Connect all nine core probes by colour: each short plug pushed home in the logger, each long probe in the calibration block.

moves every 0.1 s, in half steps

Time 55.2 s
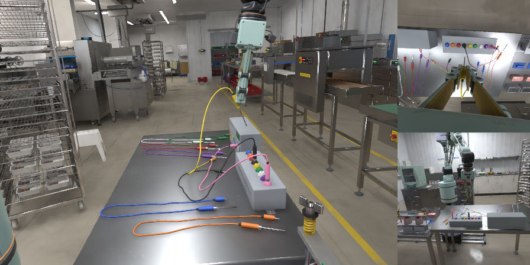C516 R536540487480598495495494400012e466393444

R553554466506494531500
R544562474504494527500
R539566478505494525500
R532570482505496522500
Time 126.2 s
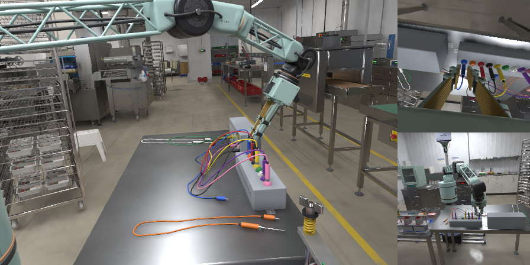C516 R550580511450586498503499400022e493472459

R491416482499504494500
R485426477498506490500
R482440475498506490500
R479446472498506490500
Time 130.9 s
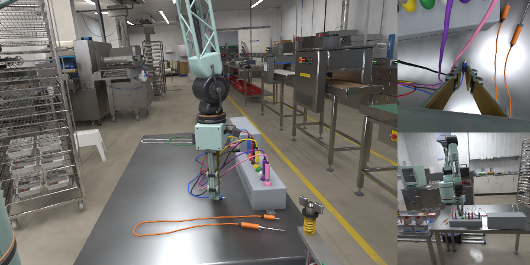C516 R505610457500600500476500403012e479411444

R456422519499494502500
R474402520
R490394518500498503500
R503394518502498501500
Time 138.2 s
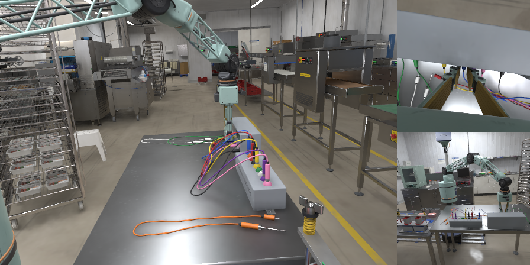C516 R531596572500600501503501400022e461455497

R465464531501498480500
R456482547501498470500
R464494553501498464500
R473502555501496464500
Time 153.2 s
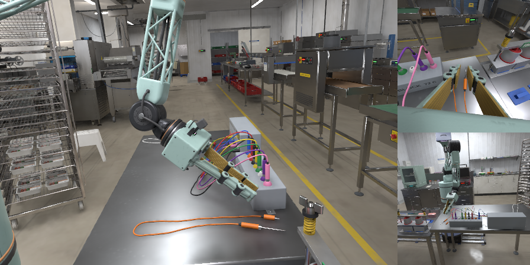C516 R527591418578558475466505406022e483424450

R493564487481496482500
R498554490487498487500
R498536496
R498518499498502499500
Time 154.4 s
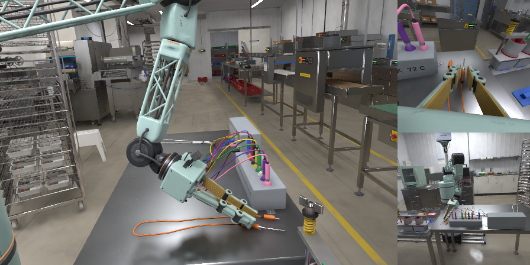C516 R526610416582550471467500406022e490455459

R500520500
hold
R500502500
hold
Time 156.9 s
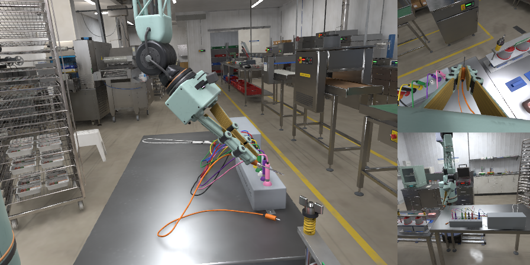C516 R528565419565574484454521413012e464384430

R507428545525496523500
R509432559527492524500
R511446569526490529500
R516462572523486532500
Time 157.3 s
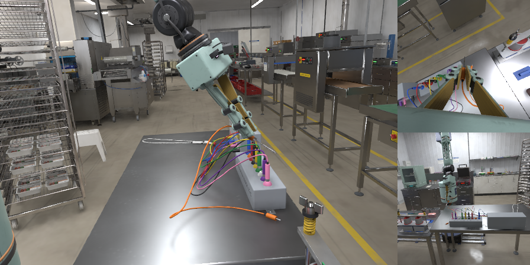C516 R530550433548588501453527416012e450367419

R519474575522484530500
R521476576520482532500
R524474579516482531500
R529470585512480533500
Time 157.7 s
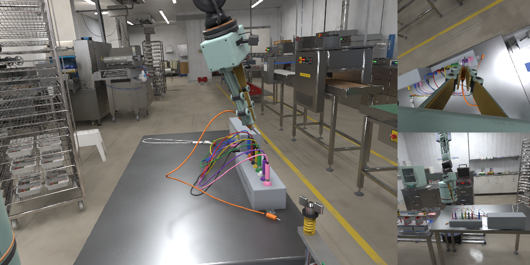C516 R533545448525595516457526413012e450365415

R525482583510480532500
R527490581510478532500
R524492581509476530500
R525494583507476529500
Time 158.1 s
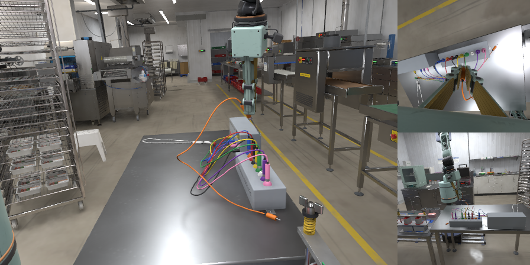C516 R538542465499598521466520408012e458374419

R524498584504476527500
R525502587503476525500
R525506590500474526500
R523512589498474524500
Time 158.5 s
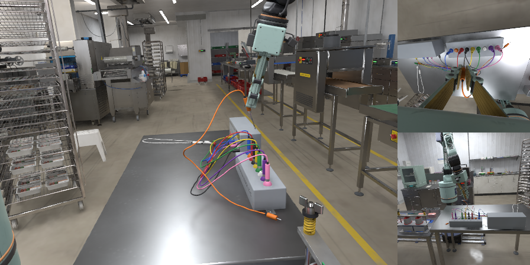C516 R544541483476596516482512402012e471392430

R520524583498476522500
R515530577498480519500
R515540561496484517500
R515552545495486516500
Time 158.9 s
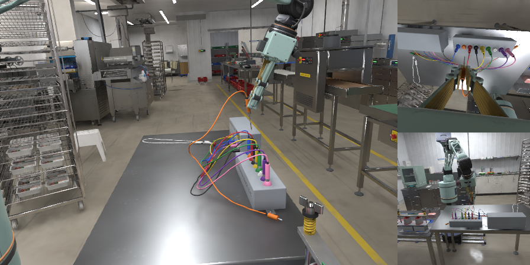C516 R547547498460592507495506400012e482417444

R513562534496488515500
R511570527494490513500
R510582519494492511500
R508586512495494509500
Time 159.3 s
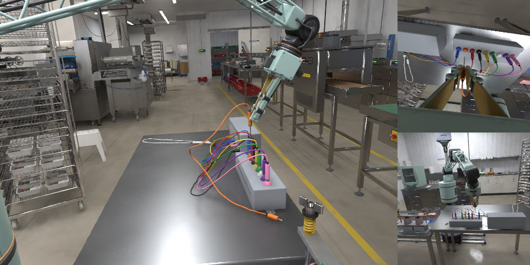C516 R550561503452588499502500400012e490444452

R503566505498498506500
R502540501
R500518500
R502506501501500498500
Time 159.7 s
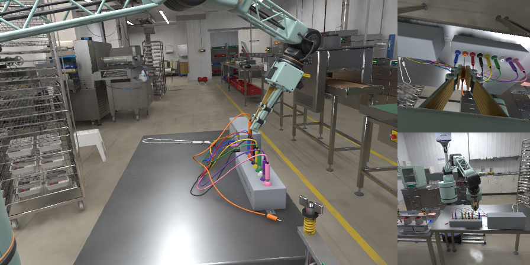C516 R550568503450586499503500400012e493456454

hold
hold
hold
hold
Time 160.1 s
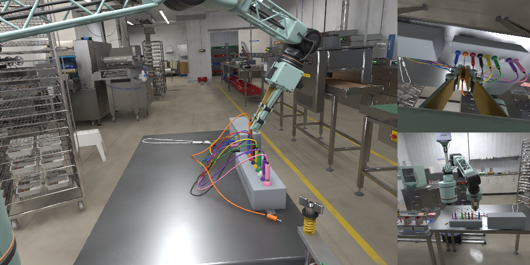C516 R550568503450587499503500400012e493456454

R500508500
R500514497499500502500
R500516497
R500514500
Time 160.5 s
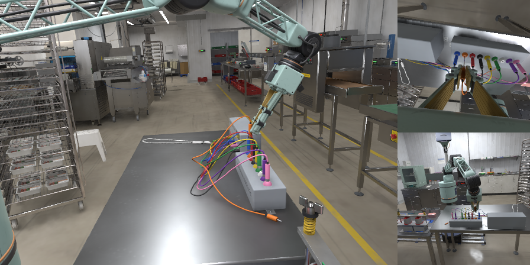C516 R550571503449586498503500400012e493458454

R500510500
hold
hold
hold
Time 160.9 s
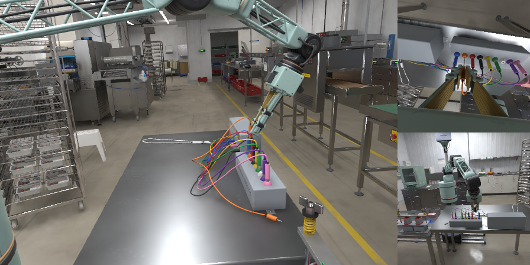C516 R550572503449586498503500400012e494459454

hold
R500522500
R500544500
R500558500
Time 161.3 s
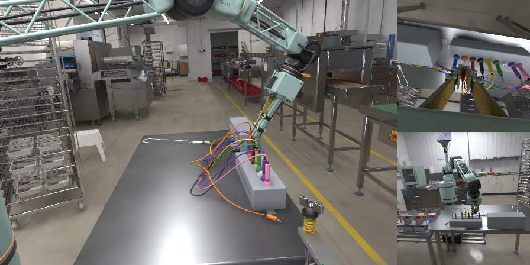C516 R550578503449586498503499400012e494462455

R500556500
R500554500
R500558500
R500546500
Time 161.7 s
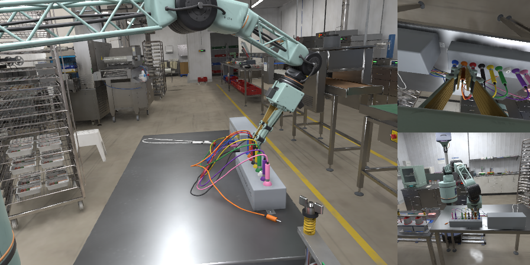C516 R550587503448585498503500400012e495471455

R500532500
hold
R500520500
R500512500
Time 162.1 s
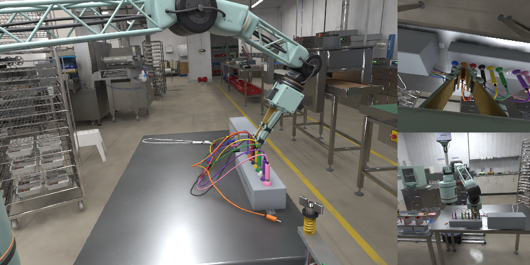C516 R550587503448585498503500400012e496473455

R500504500
R500502500
hold
R500502500
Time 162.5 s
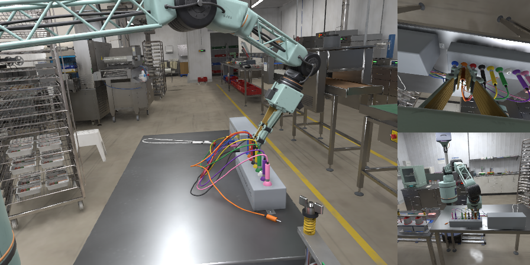C516 R550587503449586498503500400012e495470455

hold
R500502500498500499510
hold
hold
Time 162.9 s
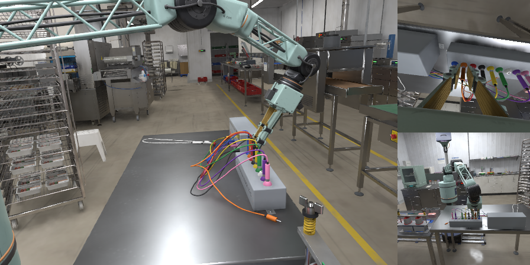C516 R550587503449586498503499400022e495470455

hold
R500494500
R502476501
R503452503
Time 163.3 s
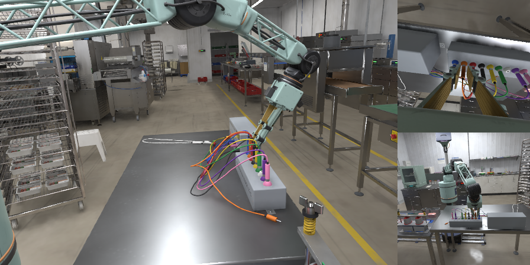C516 R550584503450586498503499400022e495468455

R500424510501500496500
R493408518499500492500
R484408526497502485500
R480426530497502482500
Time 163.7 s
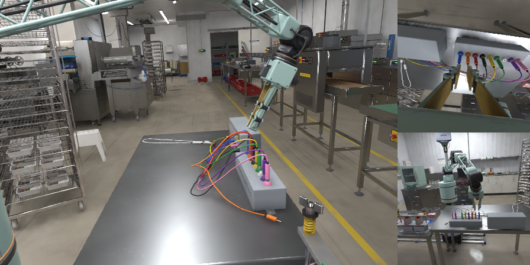C516 R548566507457590498501499400022e490449456

R473438540496502476500
R464454561496504471500
R452470577495504465500
R448492586495504462500
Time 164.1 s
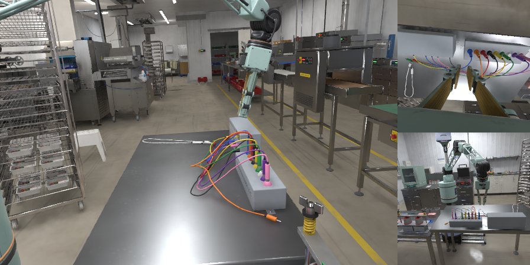C516 R540558521478597496498496400022e475423464

R444504588495504462500
R444512588496504461500
R445516589498504462500
R445516589498506462500
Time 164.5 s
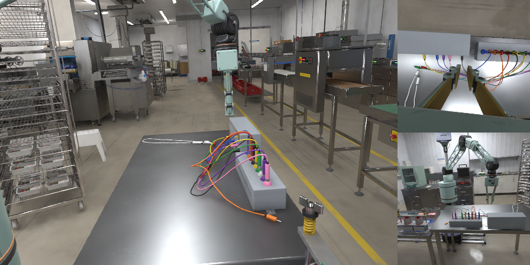C516 R528560540505600493492494400022e455410477

R445520589496506461500
R445520589496504461500
R445520589496504461500
R445522589496506461500
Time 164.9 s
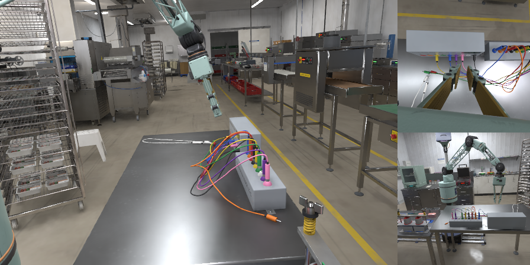C516 R516565560532594489486493401022e437409493

R445524589496506461500
R448526589496504461500
R449528588496504461500
R450536586496504461500
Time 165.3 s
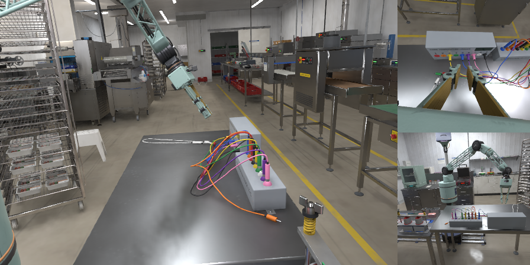C516 R504570579555582485481495402022e420420511

R453544583497504459500
R457554576497504459500
R460558568496504461500
R466564560496504463500
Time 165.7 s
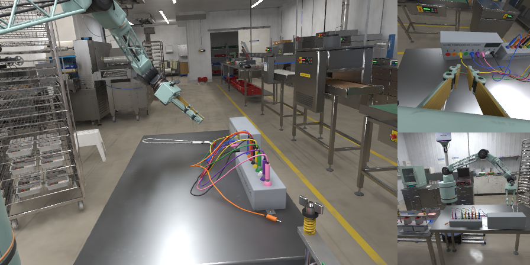C516 R495581595573565479476497403022e405444528

R473568553498502467500
R475572547499500473500
R477574544499500479500
R484564536499500486500
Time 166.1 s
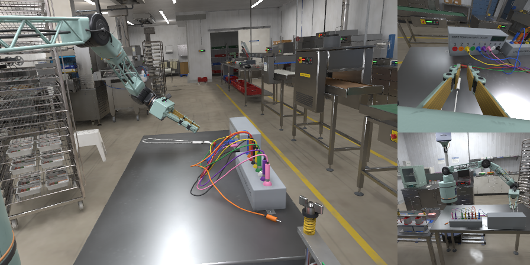C516 R489596606582552476473499404022e396473538

R491544521499498492500
R498522509
R500508503
hold
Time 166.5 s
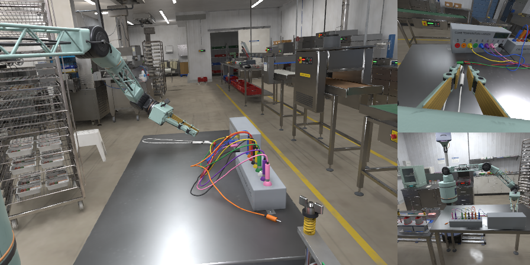C516 R488601608583550477474499404022e393484539

hold
R501500498
hold
hold
R501500498
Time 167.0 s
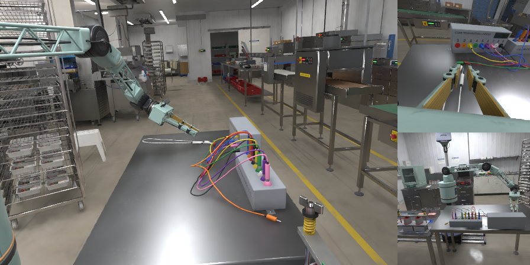C516 R488601608584550477474500403022e393483539

hold
hold
hold
R499516502
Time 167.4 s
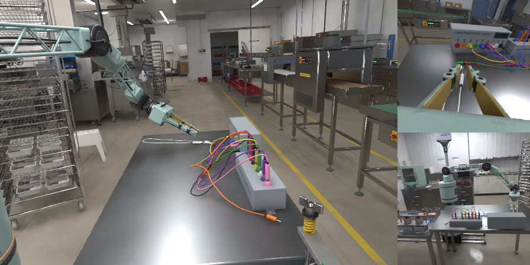C516 R488601608583550477474500403022e394483539

R495532503
R493544502500502500500
R496540502
R500532500
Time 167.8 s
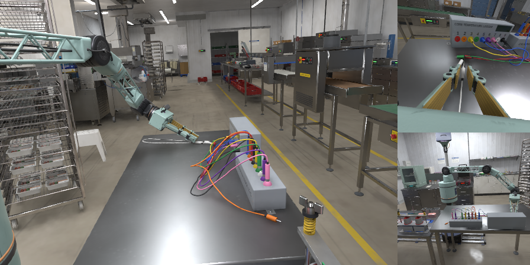C516 R487610608583550476472499404022e393492539

R500520500
R498508499
hold
R500500500
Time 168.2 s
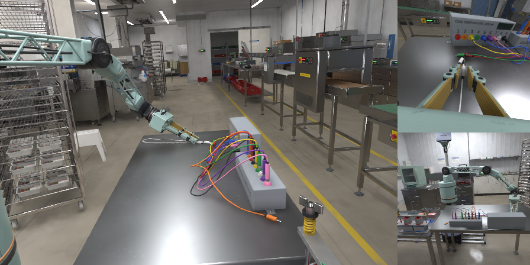C516 R487611608583550476473500404022e393495539

hold
R500502500500500500478
hold
R500500500
hold
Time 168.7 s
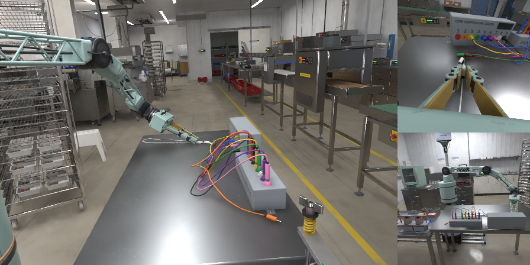C516 R487611608583550476473500404013e393495539

hold
hold
R497498500
R486484501
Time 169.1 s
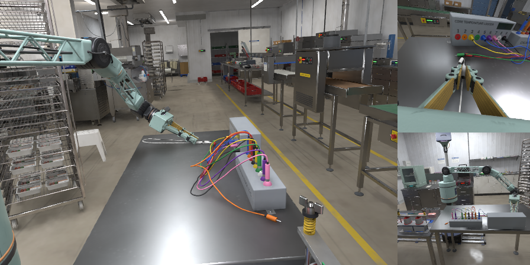C516 R487611608583550476473500404012e393495539

R473464504
R474430500501500506500
R485402493501500511500
R499386486502502517500
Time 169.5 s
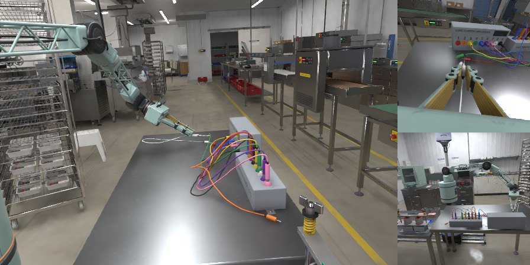C516 R482598608583552479476500403012e390476539

R504386485499502520500
R510388482499502523500
R511390480501502524500
R516390474501500524500
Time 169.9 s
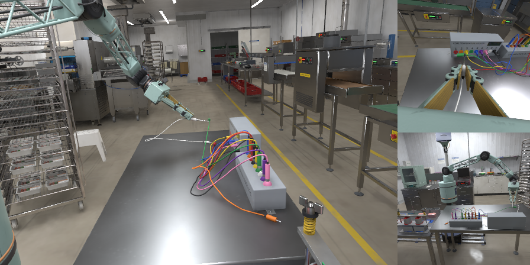C516 R483574604575563481477498403012e394446532

R519394464501500524500
R525402451503500525500
R529412439501498527500
R534426427501498527500
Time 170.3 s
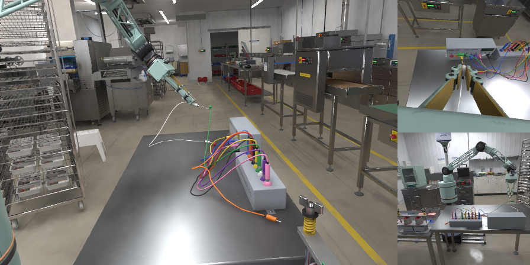C516 R487555596565574484479497402012e401418519

R537440414501500527500
R540454406501500527500
R544466402500498528500
R545474397500498528500
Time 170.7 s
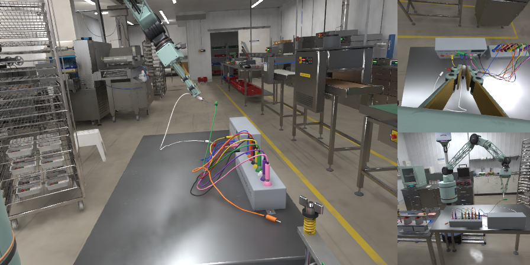C516 R495543575549586488483495401012e411398502

R546478396500498528500
R547480399500498528500
R548482400502498530500
R549484398503498528500
